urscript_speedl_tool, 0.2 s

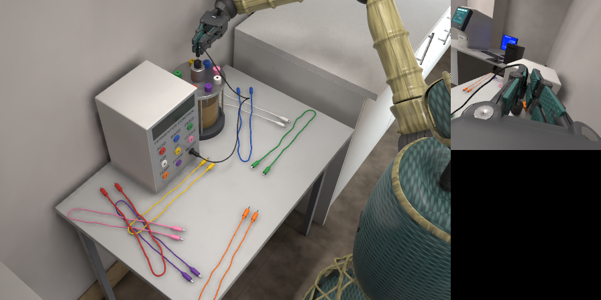R -65 940 1233, -38 0 -92, -92 -1 38, 12. Base. Camera 1283, 1 76 65, 100 -2 0

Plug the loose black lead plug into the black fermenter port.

speedl(in_tool([-0.023, 0.003, 0.000, 0.00, 0.00, 0.00]), a=5)
rq_move(255)
set_base([0.000, 0.000, 0.00])
